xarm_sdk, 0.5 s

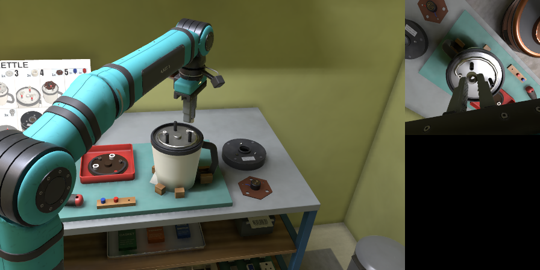R 357 -531 265, 0 0 -100, -52 85 0, 18. Base. Camera -412 10 811, 67 -51 -54, -57 -82 7
arm.set_servo_cartesian([357.0, -530.8, 264.9, -179.9, -0.1, -148.5])
arm.set_gripper_position(138)
base.move(0.0, 0.0, 0.0)

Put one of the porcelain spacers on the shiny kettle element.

arm.set_servo_cartesian([356.6, -531.7, 232.9, -179.9, -0.1, -148.5])
arm.set_gripper_position(103)
base.move(0.0, -0.1, 0.0)
